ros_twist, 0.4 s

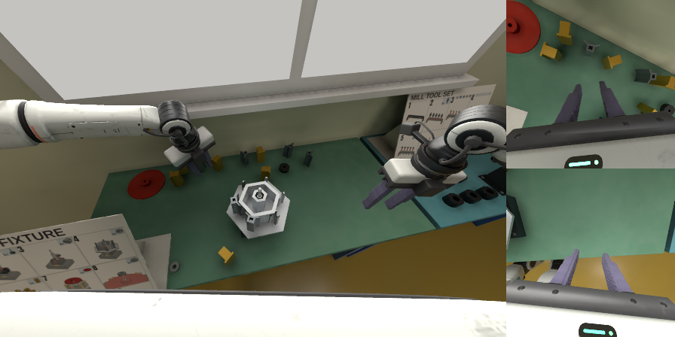R 362 -344 174, 1 0 -100, 0 -100 0, 52. L 514 184 130, 25 3 -97, 68 -71 15, 40. Base. Head 1 52. Camera 145 1 603, 62 1 -79, 2 -100 0

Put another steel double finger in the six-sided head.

right_twist: {linear: {x: 0.000, y: 0.000, z: 0.000}, angular: {x: 0.00, y: 0.00, z: 0.00}}
right_gripper: {position: 0.052}
left_twist: {linear: {x: 0.123, y: 0.082, z: -0.049}, angular: {x: 0.43, y: -0.08, z: -0.73}}
left_gripper: {position: 0.040}
cmd_vel: {linear: {x: 0.000, y: 0.000}, angular: {z: 0.000}}
head: {pan: 0.00, tilt: 0.00}
